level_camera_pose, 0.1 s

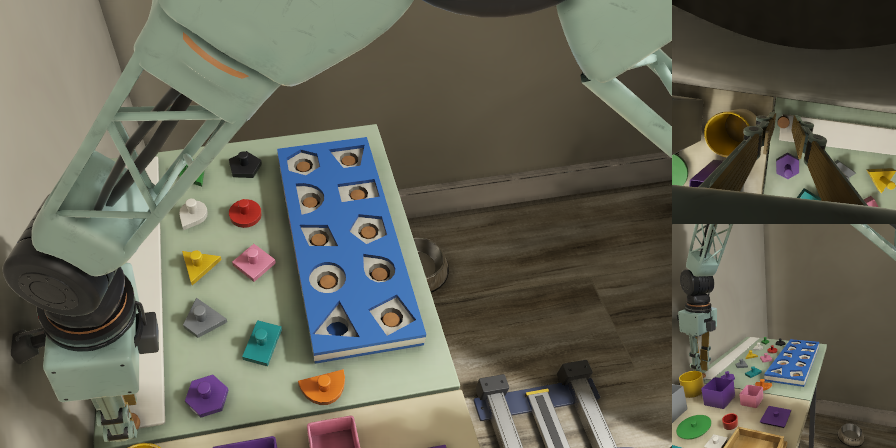R -275 811 335, -12 99 -2, -18 0 98, 34. Camera 1644, 0 79 62, 100 0 0
R431703334488599498482500598034

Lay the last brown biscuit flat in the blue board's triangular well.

R431705334
